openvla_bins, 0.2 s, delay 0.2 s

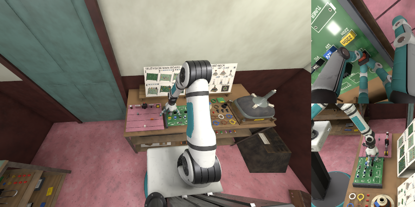R 137 87 1006, 0 61 79, -2 -79 61, 13, tips 0 -15 145, 89 -29 145, 8 12 145, -7 13 145, -89 -29 145. Base. Camera 909, 0 -61 -79

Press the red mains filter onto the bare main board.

128 128 127 128 128 128 1 128 114 138 128 128 128 134 137 135 122 138 136 128 128 128 128 128 128
